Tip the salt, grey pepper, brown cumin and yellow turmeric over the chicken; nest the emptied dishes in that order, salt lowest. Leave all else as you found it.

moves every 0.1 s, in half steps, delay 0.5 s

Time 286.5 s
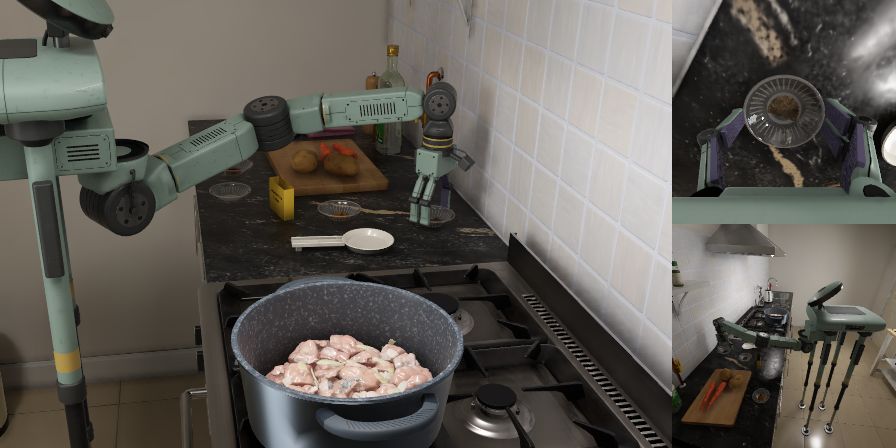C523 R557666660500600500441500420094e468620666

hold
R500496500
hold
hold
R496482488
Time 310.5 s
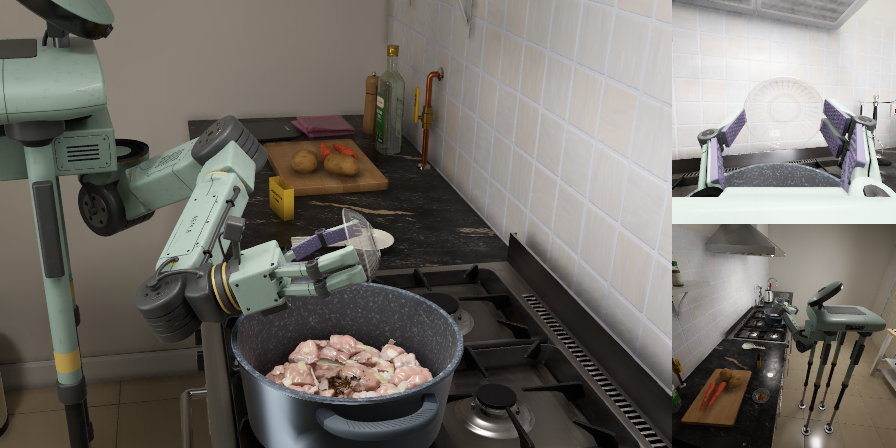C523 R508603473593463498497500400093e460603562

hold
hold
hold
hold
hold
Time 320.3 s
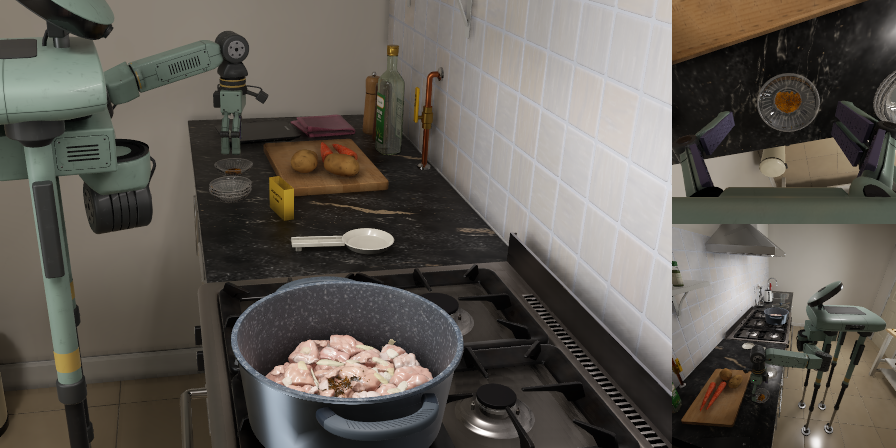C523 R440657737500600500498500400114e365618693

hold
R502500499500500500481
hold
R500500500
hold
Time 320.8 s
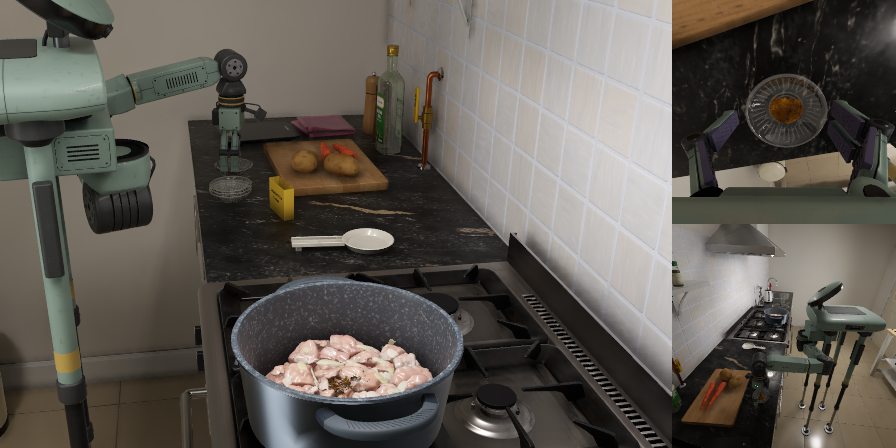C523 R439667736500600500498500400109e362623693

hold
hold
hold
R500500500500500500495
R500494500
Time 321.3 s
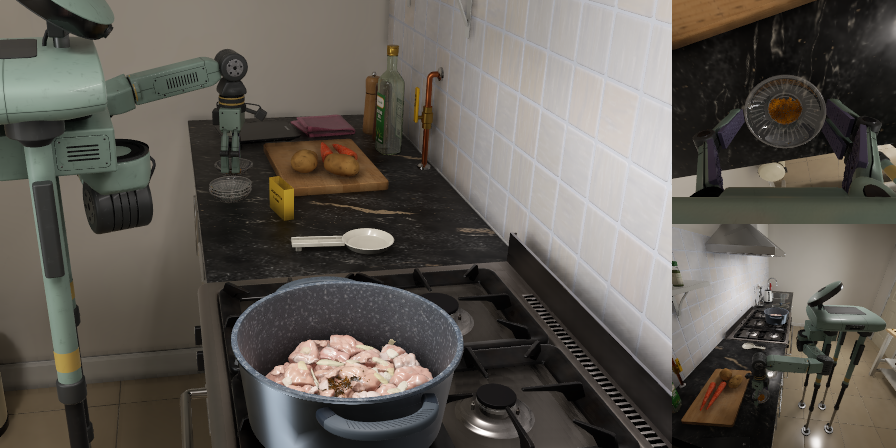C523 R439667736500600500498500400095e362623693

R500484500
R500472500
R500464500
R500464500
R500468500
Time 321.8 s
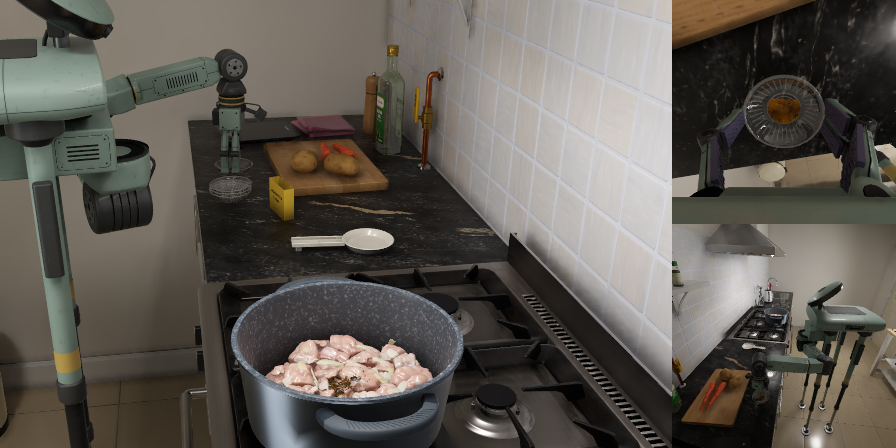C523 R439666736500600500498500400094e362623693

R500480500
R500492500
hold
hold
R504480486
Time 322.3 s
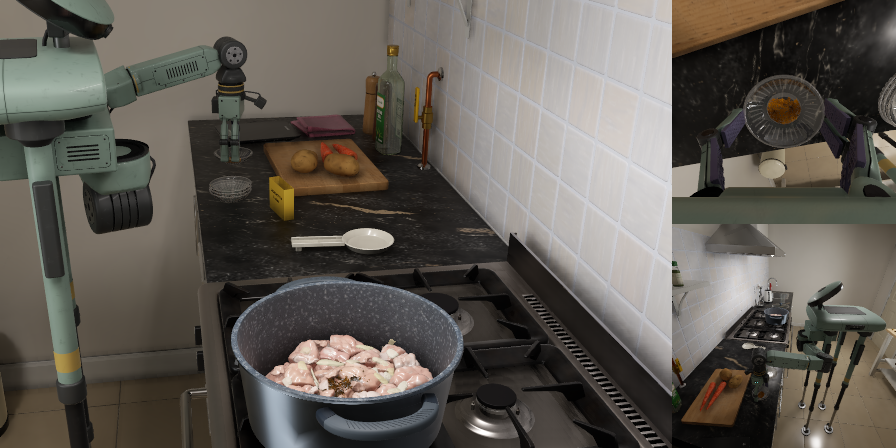C523 R439658736500600500498500400094e364619692

R509460470
R516444453
R523438436
R534442423
R543452414e521482500
R548468411e528498510
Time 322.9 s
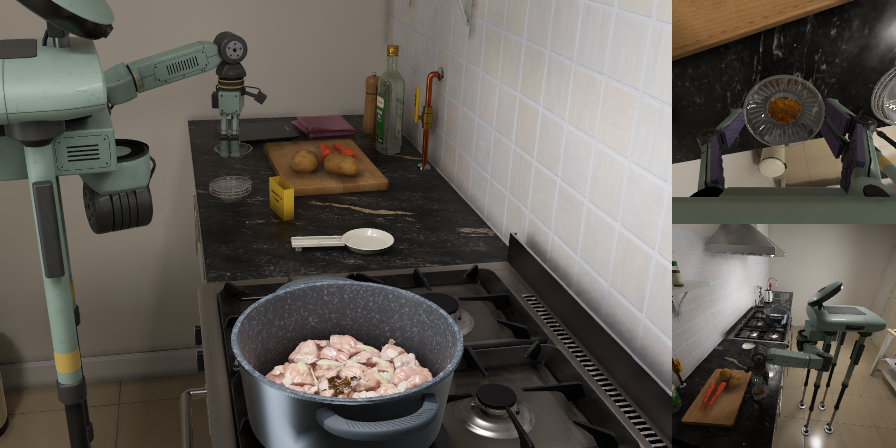C523 R440654734500600500498500400094e364616691

R554480409e533496512
R556486405e541494513
R556490405e547498516
R558492404e558504519
R559492406e563502517
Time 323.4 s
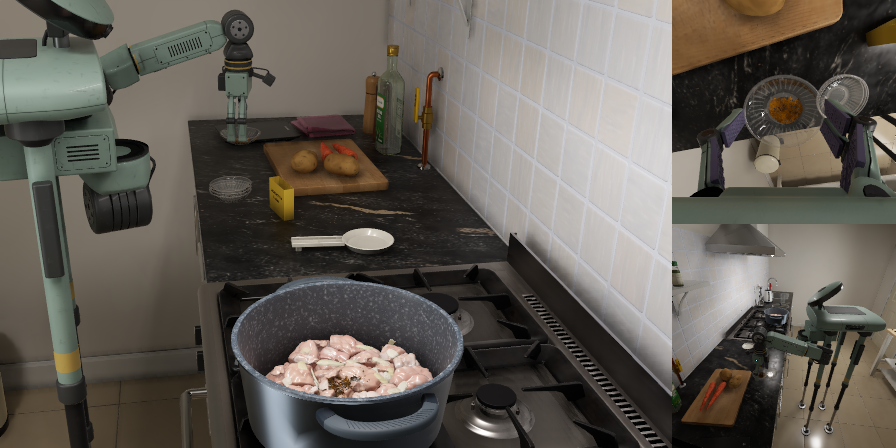C523 R447640717500600500498500400094e367609690

R557492407e566494510
R557490407e570486504
R556490405e574484499
R554490404e574482495
R551490403e579482492
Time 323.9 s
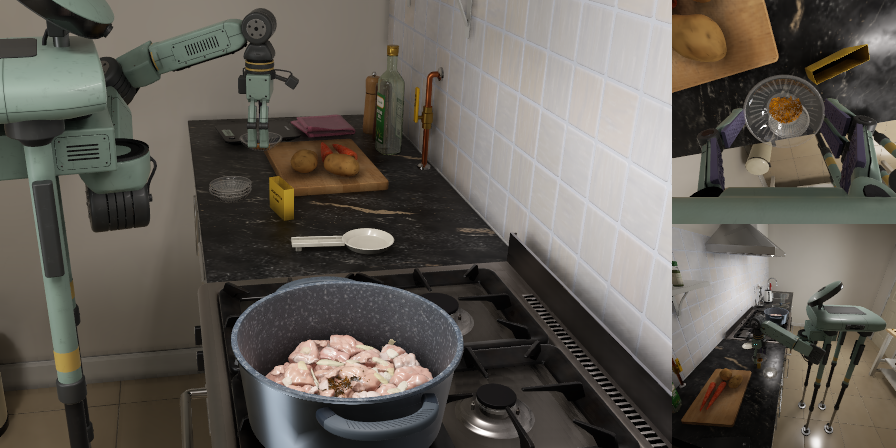C523 R463636691500600500498500400094e379608693

R549490400e578476484
R544492402
R541490402e577482475
R538488396e586492475
R534490396e592500472
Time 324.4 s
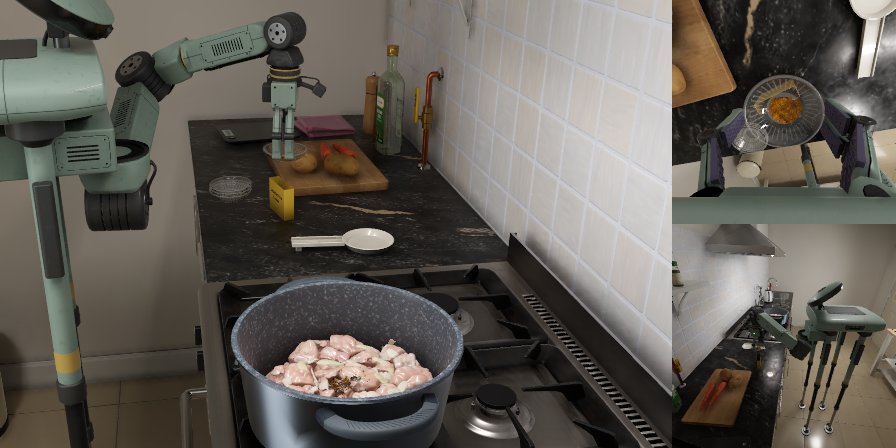C523 R478633665500600500498500400094e399604694

R529490397e591500466
R528488395e582490454
R524488395e582496450
R520488392e582498446
R518490393e584504440
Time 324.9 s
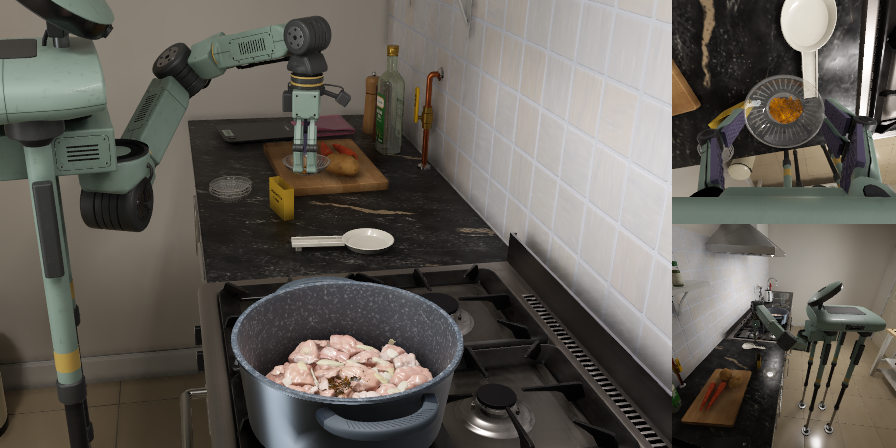C523 R491630633500600500498500400094e426598686

R516490392e573496432
R513490391e569498425
R512488394e567502422
R513488391e556494414
R515488391e545488409
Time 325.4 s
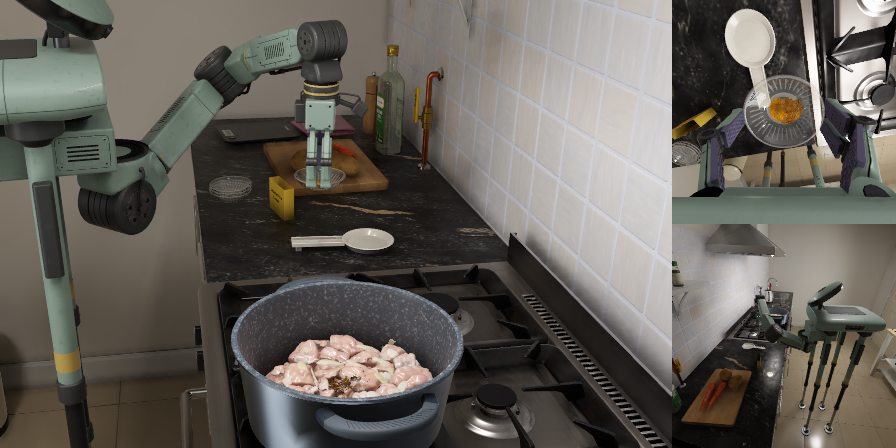C523 R497627607500600500498500400094e445597674

R514488393e548504407
R513488391e544508400
R514490393
R513490391
R512490390498500492500
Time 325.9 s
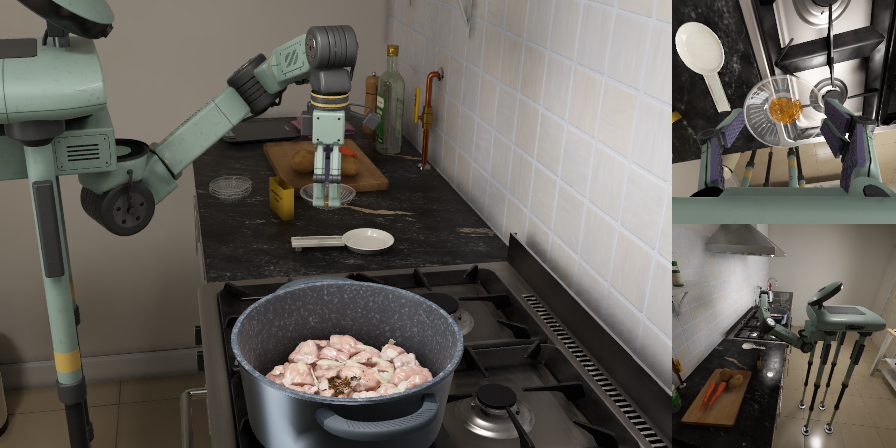C523 R501624574499600500498500400094e467596647

R517490390499500485500
R518490393499500476500e495492408
R517490391498502470500e492498412
R517492391498502462500e487502412
R517492394497500461500e482504414
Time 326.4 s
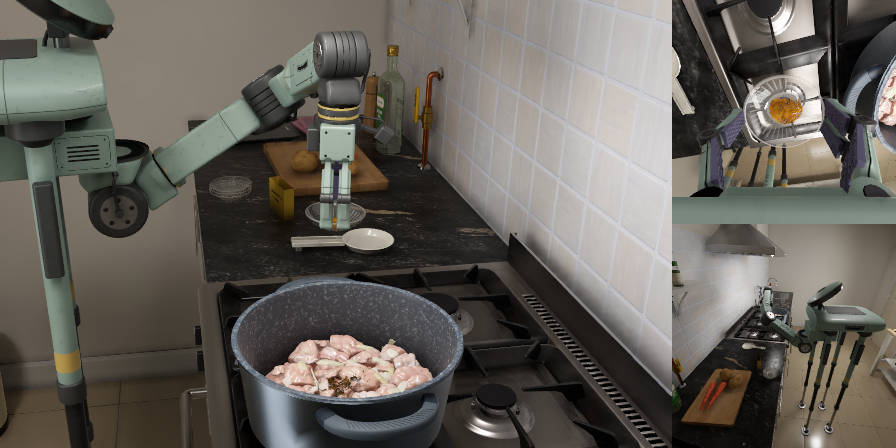C523 R504621543500600500498500400094e474595617

R517490399497500461500e476502420
R517490408497500461500e474502430
R517492416499502460500e478508437
R515492422498502458500e484518440
R515494429498500458500e489528445
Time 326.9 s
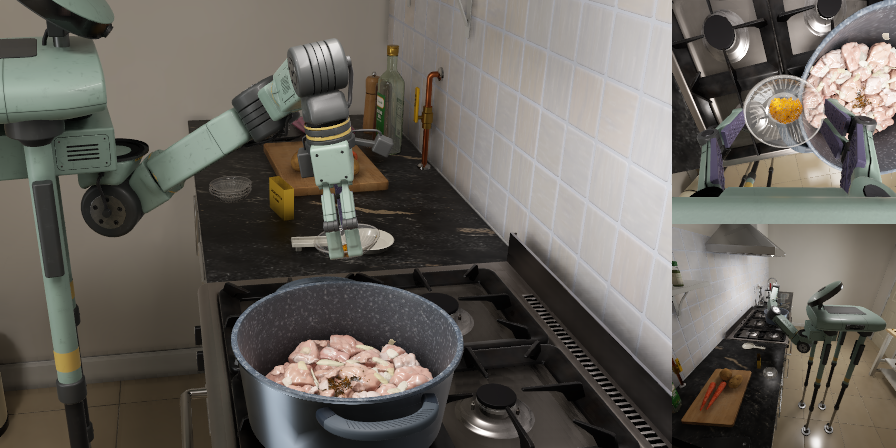C523 R508619513525597500498501400094e470595591

R513494439499500460500e487524455
R511494449499502460500e489516467
R510494454499502460500e495520473
R510494463499500460500e497518481
R508496473499500460500e503520485
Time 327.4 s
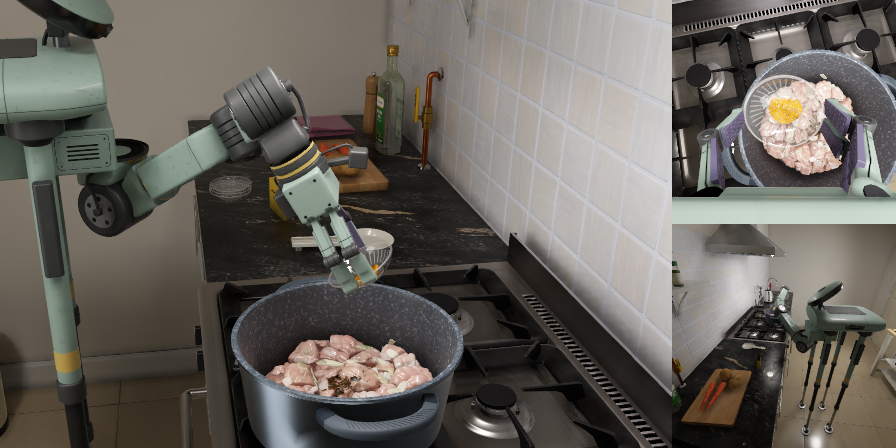C523 R511617491555584499498500400094e465597575

R506496481500500462500e509524495
R503496489498500462500e508514498
R502498495498500462500
R499496498500500462500
R493496499500500462500
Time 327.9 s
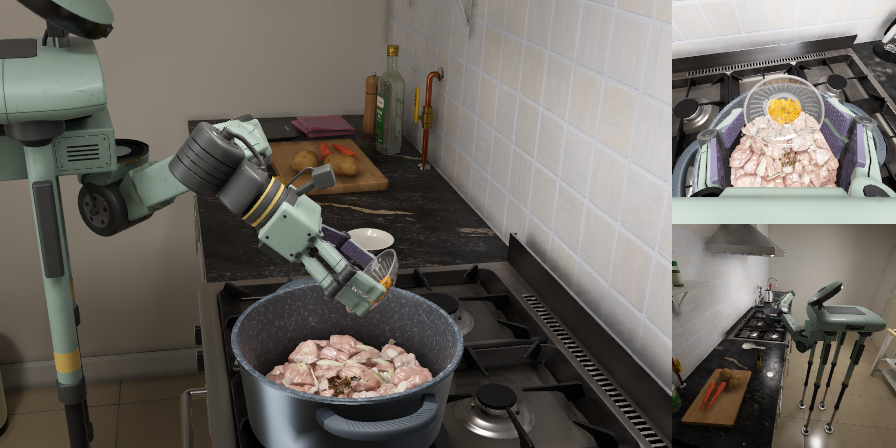C523 R514616476582558498498500400094e462603565

R489496501501500463500
R489494501500500462500
R488490499498500462500e492494493
R487482500500500462500e488490490
R487472500501500463500e489492492
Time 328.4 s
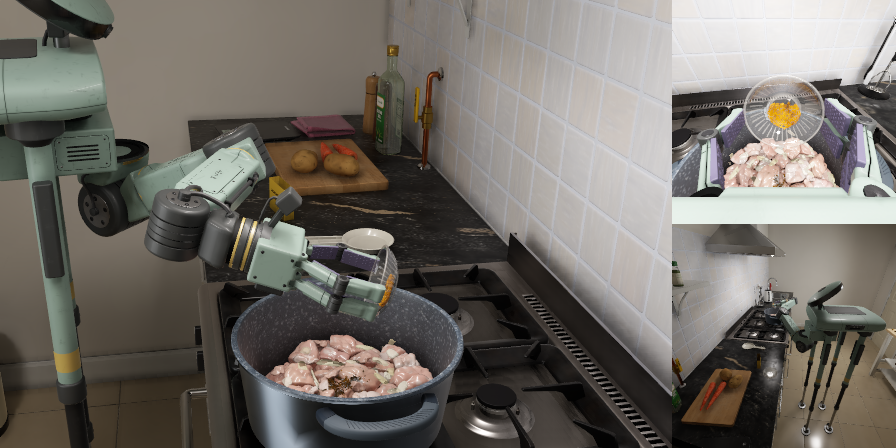C523 R514615473597524498498500400094e464606564

R488462502499500464500
R487454500499500464500
R489452501499498469500
R494458501499498473500e486488494
R496470500500500482500e486484496
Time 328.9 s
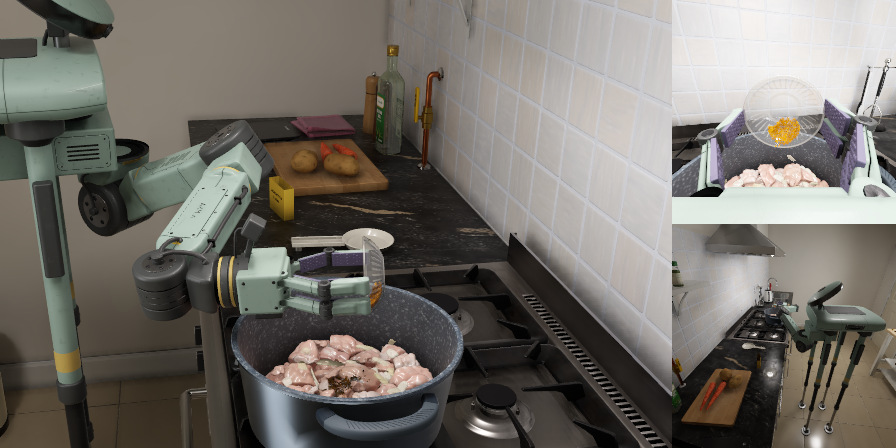C523 R511611473599484497497500400094e462605563

R497480499499500489500e490488498
Re495496498
R500498500
hold
hold
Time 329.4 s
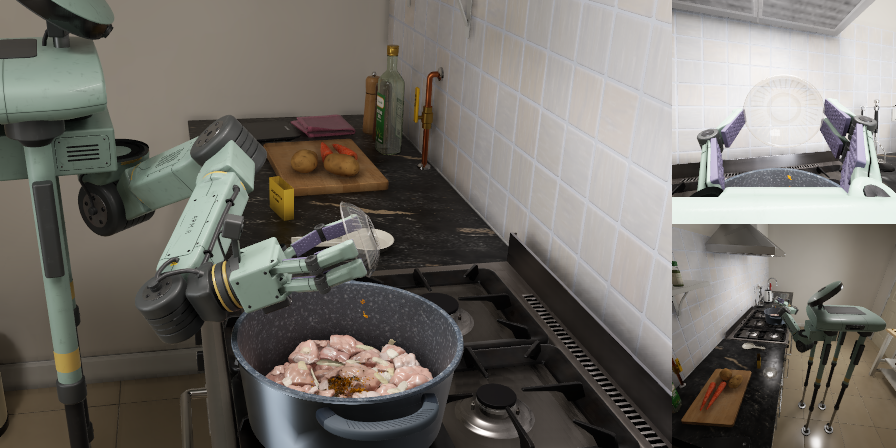C523 R508600474590456498498500400094e459602562

hold
hold
hold
hold
hold
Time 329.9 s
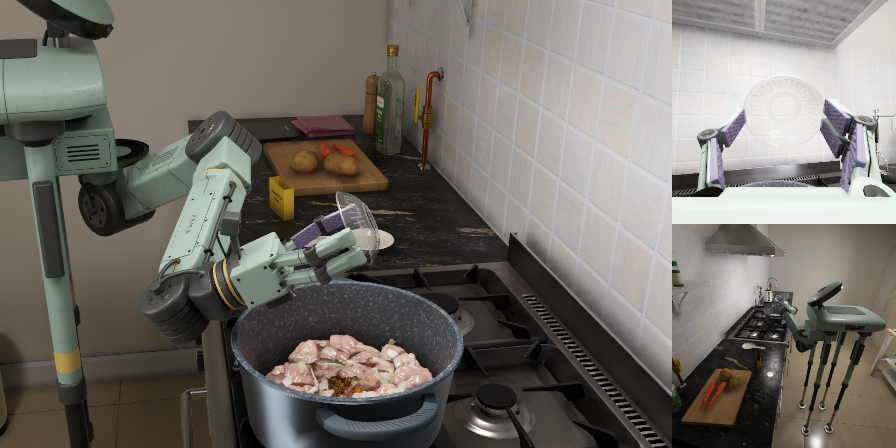C523 R508598474588453498498500400094e458601561

R500506521500502504500
R497514547500502513500e523484544
R497516572501500520500e539486565
R495520589501498524500e545490581
R493524599501498527500e544492588
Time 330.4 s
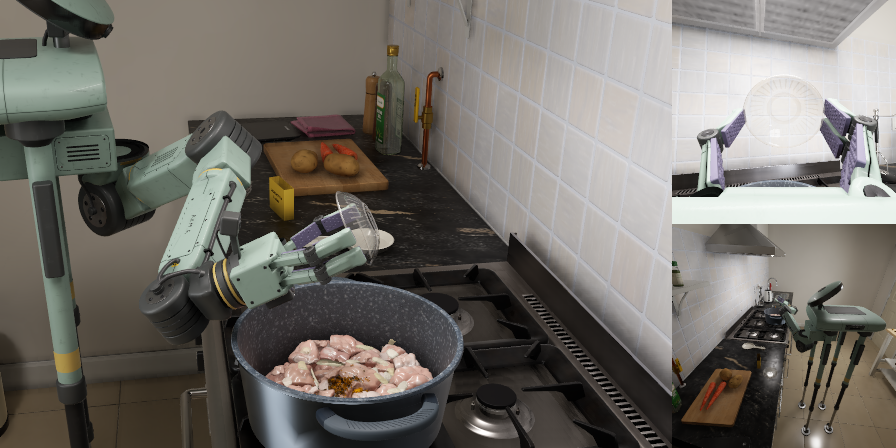C523 R508598474588453498498500400094e458601561

R493526603499498528500e537494591
R493526607500498530500e530492595
R494526605500498530500
R492526606500498530500
R492526606500498530500
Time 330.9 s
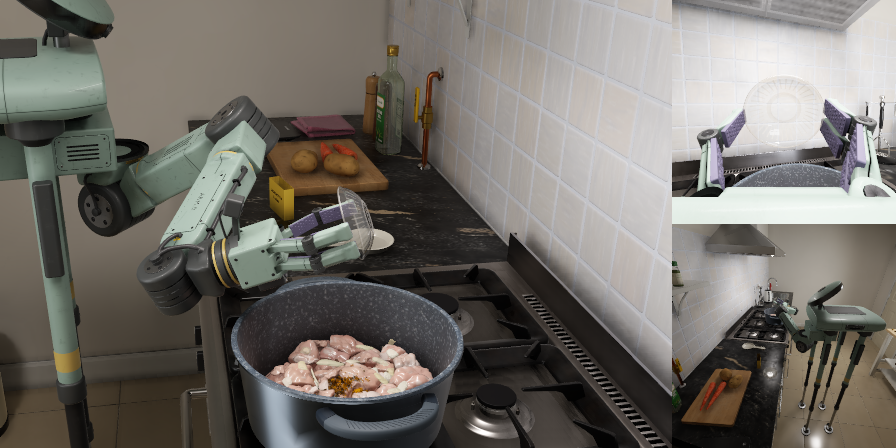C523 R507602488594466497497501400094e466598575

R493522607500498530500
R493520607501498529500
R493520607501498529500
R491520608501498529500
R492516606501498529500
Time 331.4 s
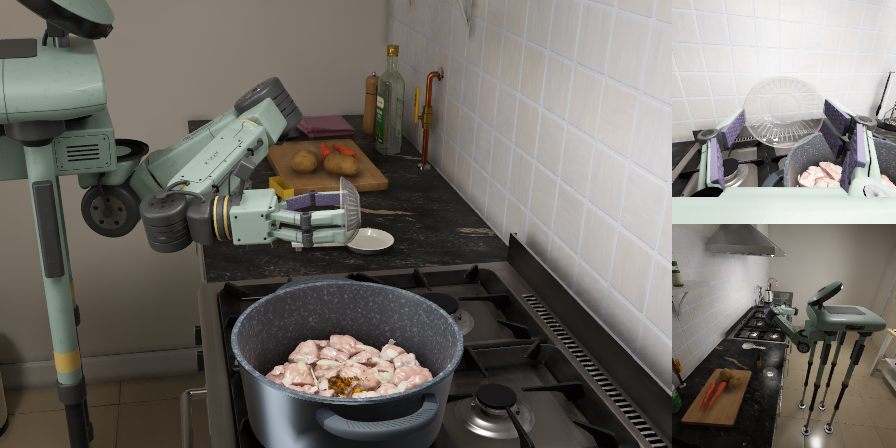C523 R504610520600496496496500400094e475596608

R492516610501498531500
R491514608500498530500e466528611
R491514608501498529500e441510619
R491514611501498529500e428512617
R491514607501498529500e423518611
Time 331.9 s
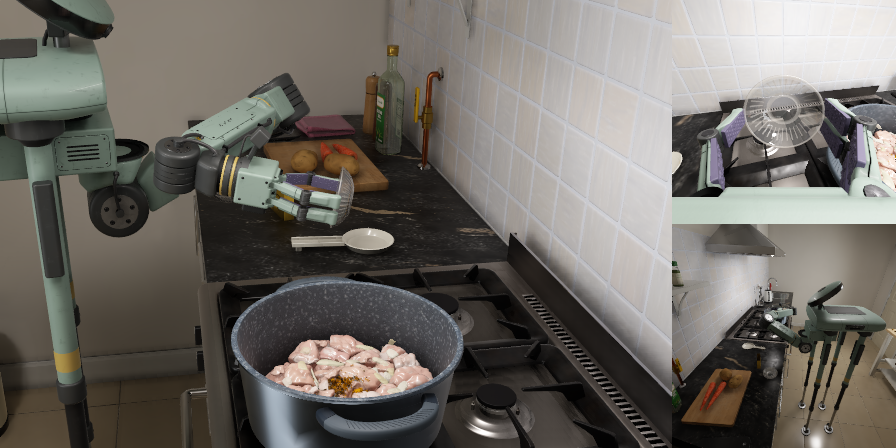C523 R502615549597523496496500400094e475604639

R491514608501500529500e408520605
R490512609501500529500e408530596
R490510605501500527500e410530579
R491512604501498527500e411530567
R490512605501498527500e410526556
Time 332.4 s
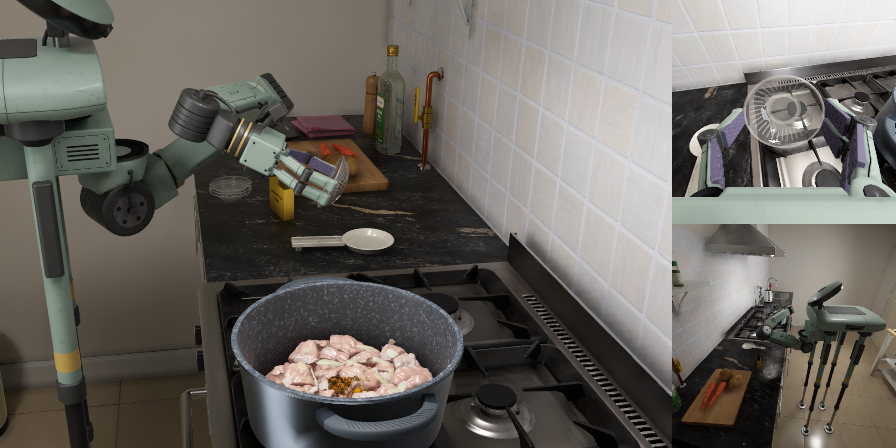C523 R500619579588548497496500400094e460610670

R489512608501500527500e410526547
R482514604502500526500e413518537
R473516603502498526500e407508529
R459516598502498526500e397498523
R448516591502500526500e394490513
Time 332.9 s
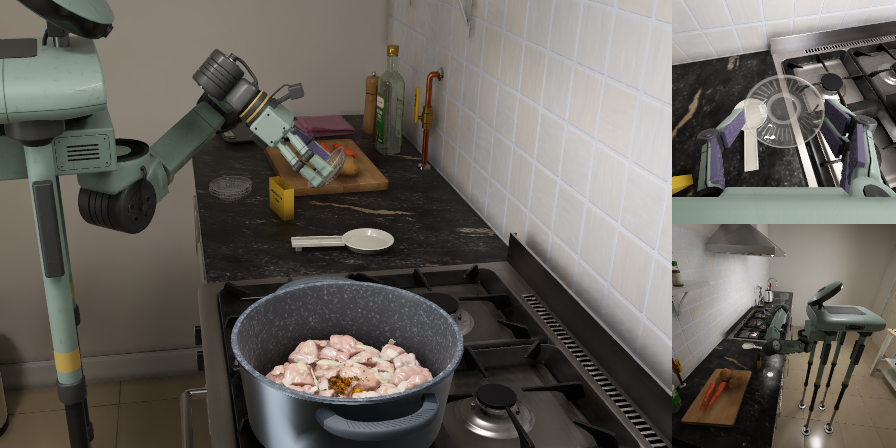C523 R497622608572569497496500400094e434619692

R437516583501500524500e394488504
R426518575501500524500e394488497
R415520567502500526500e390482488
R409520559502500526500e392482480
R408518553501498524500e397482473
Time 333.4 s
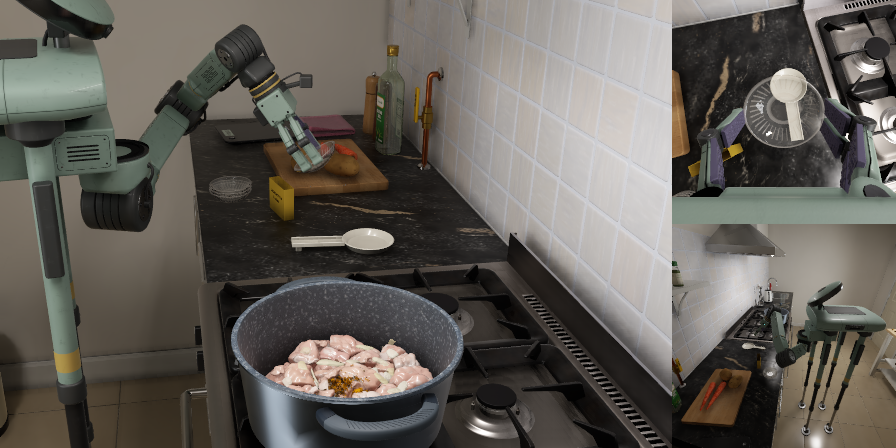C523 R491626634555584498496500400094e413622699

R408520553501498524500e398482465
R408520553501500524500e404484460
R406520554501500524500e407482452
R411520554500500522500e415478445
R414520556500500522500e425482447
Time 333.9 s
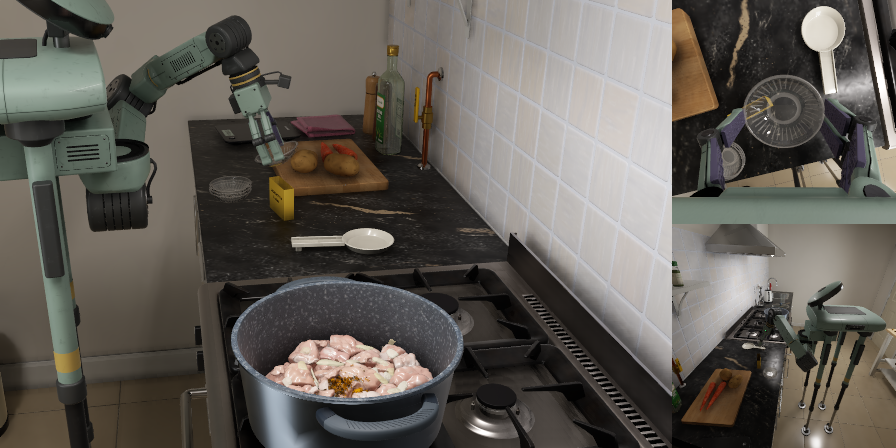C523 R467632656532595499496500400094e377618696

R423526568502500521500e438480447
R437530574503500519500e457488462
R460528571502500512500e477494478
R482522559501500506500e488490486
R492516545e495492491
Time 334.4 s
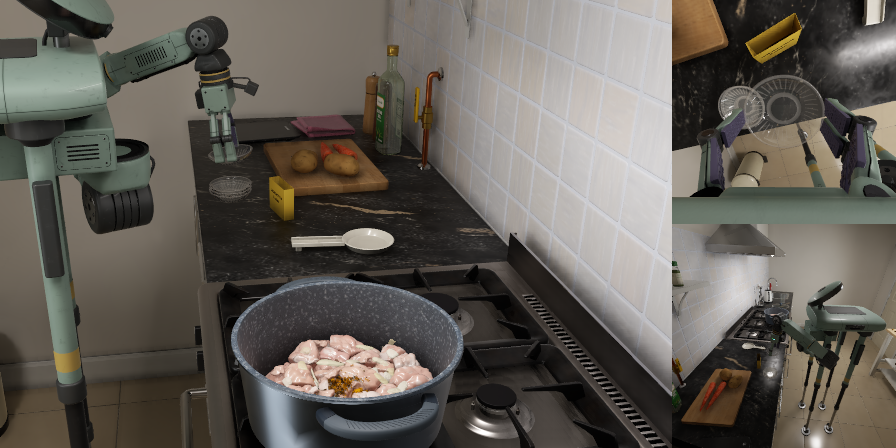C523 R444637669514599499496499400094e355614686

R497510529e499500498
R501506515
R501504506
hold
hold
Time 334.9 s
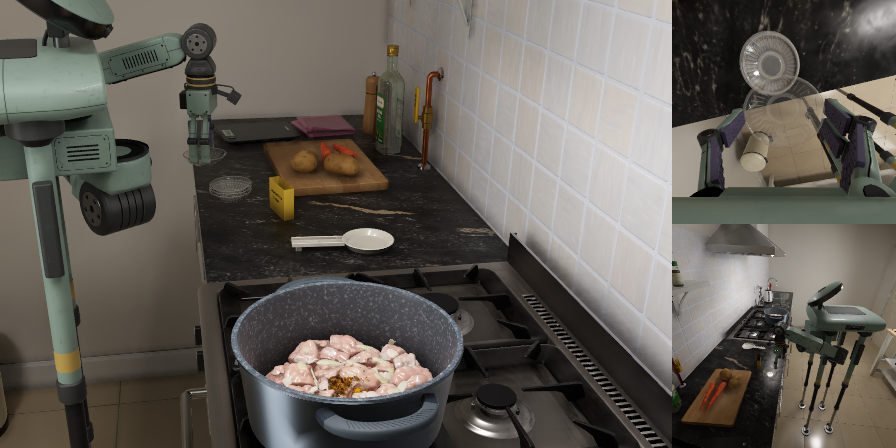C523 R429644689500600499496499400094e344612677

hold
R521504500
R540512499
R553524497
R555534498
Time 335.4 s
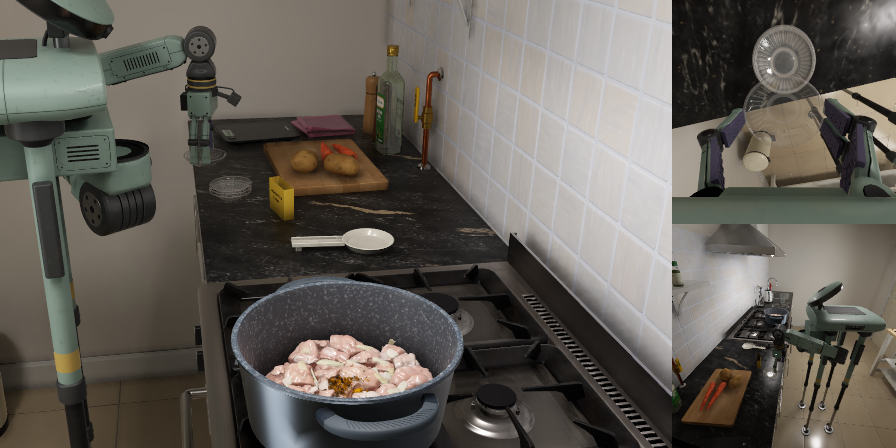C523 R429646692500600500496500400094e344612677

R543542500
R527546499
R511538499
R504528498
R500518500
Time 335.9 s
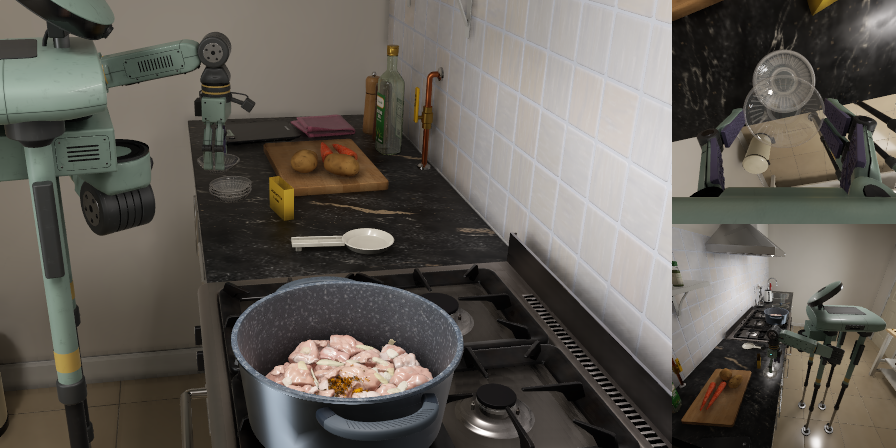C523 R440651691499600499496499400094e353611683

R500514500500500500515
hold
R500502500
hold
hold
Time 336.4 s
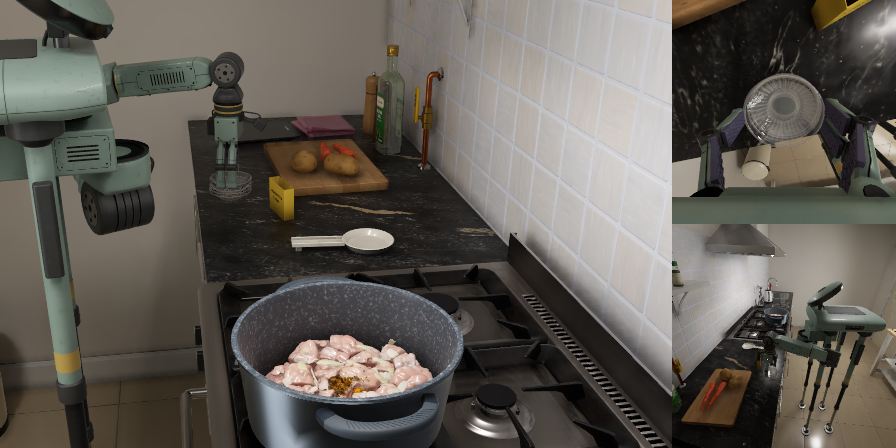C523 R443660691500600500496500400094e354614685

hold
hold
hold
R500478500500500500511
R499452498
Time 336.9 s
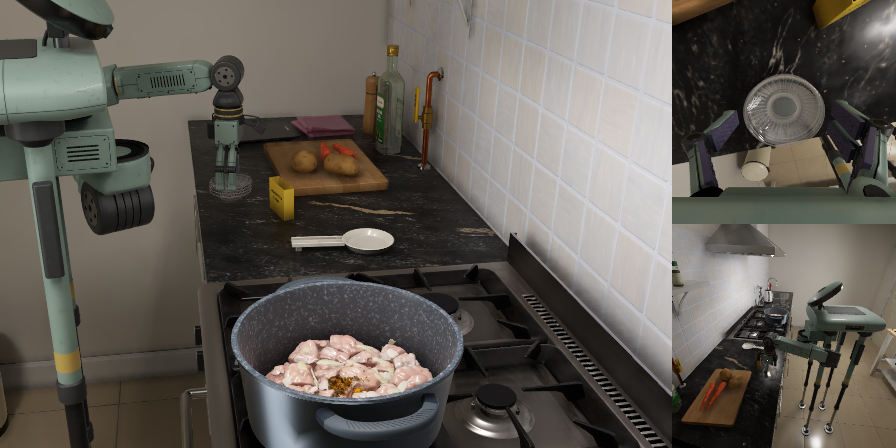C523 R443661691500600500496500400109e354615686

R493430488
R485418476e501476488
R475418457e494490492
R466426439e491502496
R462444432e485498488
R463460434e485500490
R469472446e489500492
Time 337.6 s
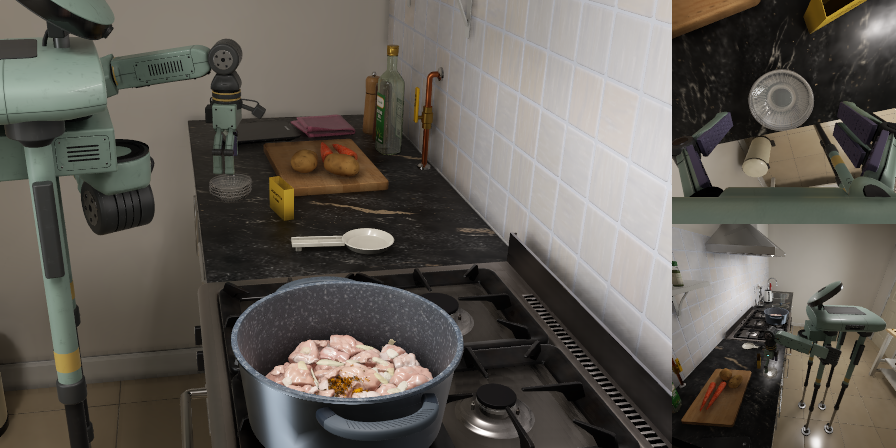C523 R442647689500600500496500400120e355610683

R478480462
R488490481
R496498493
hold
hold
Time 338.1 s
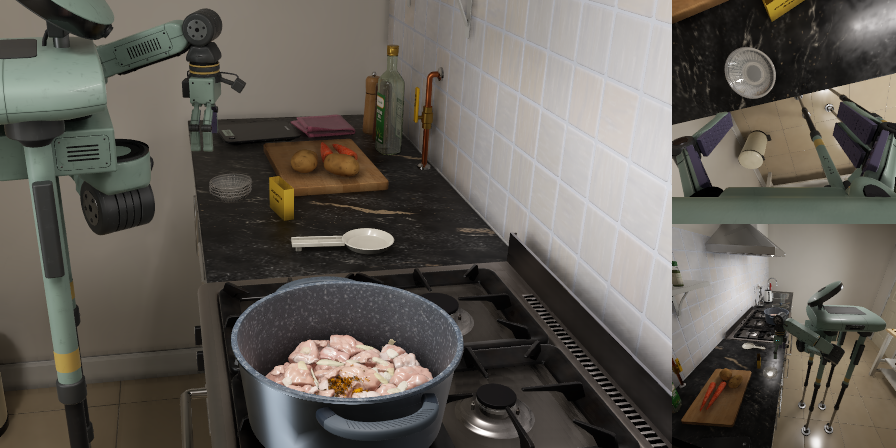C523 R433633673500600500496500400120e351610681

hold
hold
hold
hold
hold
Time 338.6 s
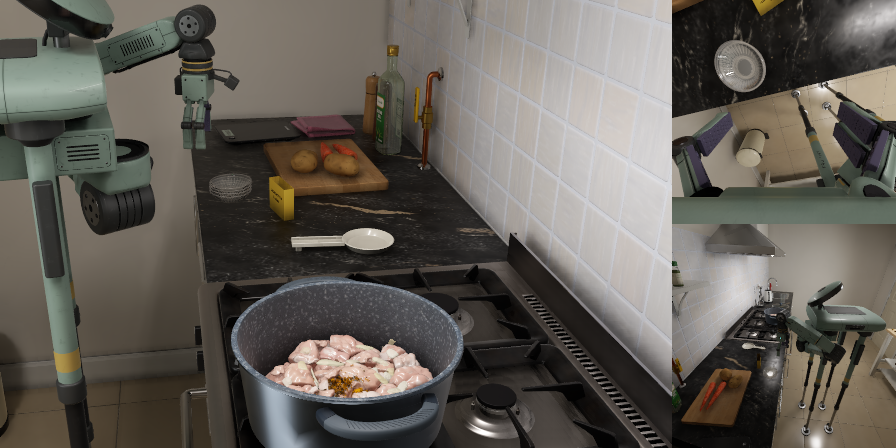C523 R431631669500600500496500400120e350609680

hold
hold
hold
hold
hold
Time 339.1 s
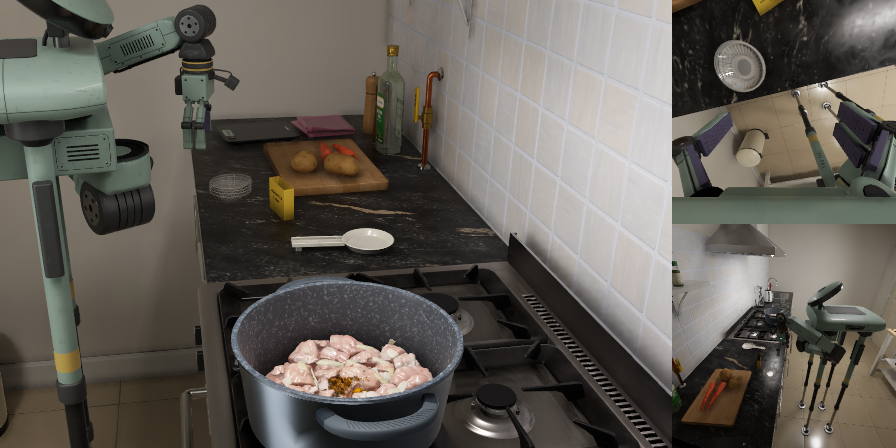C523 R431631669500600500496500400120e350609680

hold
hold
hold
hold
hold
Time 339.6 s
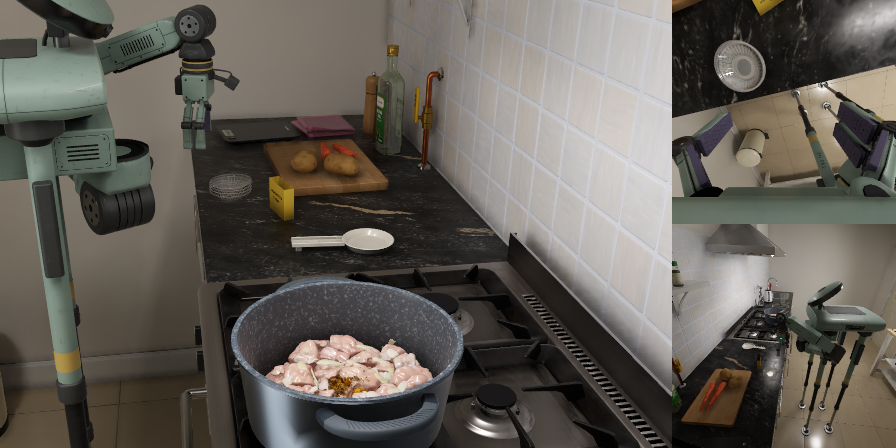C523 R431631669500600500496500400120e350609680

done
